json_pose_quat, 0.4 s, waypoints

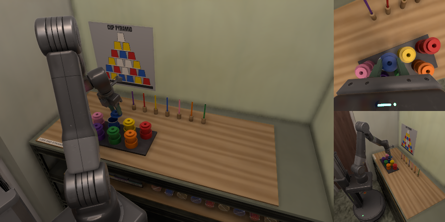R 458 306 140, 26 0 -96, 3 -100 1, 40. Base. Camera -145 -439 826, 65 47 -60, 58 -82 -1
{"arm": {"position": [0.458, 0.306, 0.140], "rotation": [0.001, 0.991, 0.014, 0.134], "gripper": 0.040}, "base": [0.000, 0.000, 0.000]}

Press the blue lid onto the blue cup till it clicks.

{"arm": {"position": [0.444, 0.328, 0.123], "rotation": [-0.003, 0.991, 0.015, 0.130], "gripper": 0.035}}
